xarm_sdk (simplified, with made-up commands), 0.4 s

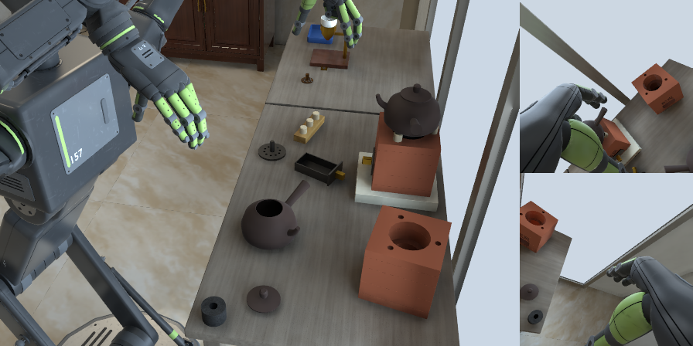R 355 -81 503, -1 0 -100, 100 0 -1, 96, tips 15 -12 123, 21 106 124, 4 106 125, -13 107 122, -28 104 102. L 451 332 500, 0 0 -100, -100 0 0, 96, tips 15 12 123, 23 -106 124, 6 -106 125, -10 -40 66, -21 -39 60. Base. Camera 810 -683 984, -35 71 -62, 90 44 0
right.set_servo_cartesian([355.3, -80.7, 502.6, -179.7, 0.0, 89.9])
right.set_gripper_position(850)
right.move_thumb(15.0, -12.0, 123.1)
right.move_index(21.1, 105.6, 124.2)
right.move_middle(3.9, 106.3, 125.3)
right.move_ring(-12.5, 106.7, 121.6)
right.move_little(-28.1, 104.4, 102.2)
left.set_servo_cartesian([451.5, 331.8, 499.7, 179.8, 0.0, -89.9])
left.set_gripper_position(850)
left.move_thumb(15.1, 12.3, 123.0)
left.move_index(23.2, -105.6, 124.3)
left.move_middle(5.9, -106.2, 125.3)
left.move_ring(-10.1, -40.3, 66.4)
left.move_little(-21.1, -39.4, 59.6)
base.move(0.0, 0.0, 0.0)

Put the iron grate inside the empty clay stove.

right.set_servo_cartesian([351.8, -78.1, 504.0, -179.8, 0.1, 90.0])
left.set_servo_cartesian([445.9, 344.0, 482.2, 179.9, -0.1, -89.7])
left.set_gripper_position(807)
left.move_thumb(15.1, 4.3, 124.0)
left.move_index(23.2, -95.0, 125.3)
left.move_middle(5.9, -97.7, 125.3)
left.move_ring(-10.2, -40.3, 66.6)
left.move_little(-20.8, -39.3, 59.6)
